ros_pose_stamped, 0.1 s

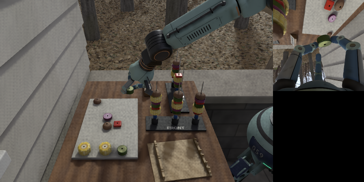R 471 -350 191, 16 -51 -85, 79 -44 42, 43, tips 0 -8 147, 38 22 147, -33 19 147. Base. Camera 724 314 656, -31 -76 -57, -92 38 -1
pose: {position: {x: 0.4712, y: -0.3499, z: 0.1909}, orientation: {x: 0.848, y: 0.451, z: -0.049, w: 0.273}}
gripper: {position: 0.0434}
thumb: {thumb_x: 0.0000, thumb_y: -0.0079, thumb_z: 0.1469}
index: {index_x: 0.0377, index_y: 0.0220, index_z: 0.1466}
middle: {middle_x: -0.0326, middle_y: 0.0186, middle_z: 0.1468}
base: {forward: 0.0000, left: 0.0000, turn_left: 0.000}

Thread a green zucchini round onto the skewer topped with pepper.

pose: {position: {x: 0.4184, y: -0.3712, z: 0.2169}, orientation: {x: 0.831, y: 0.482, z: -0.045, w: 0.275}}
gripper: {position: 0.0287}
thumb: {thumb_x: 0.0000, thumb_y: -0.0055, thumb_z: 0.1459}
index: {index_x: 0.0333, index_y: 0.0188, index_z: 0.1458}
middle: {middle_x: -0.0329, middle_y: 0.0186, middle_z: 0.1469}
base: {forward: -0.0002, left: -0.0001, turn_left: 0.000}
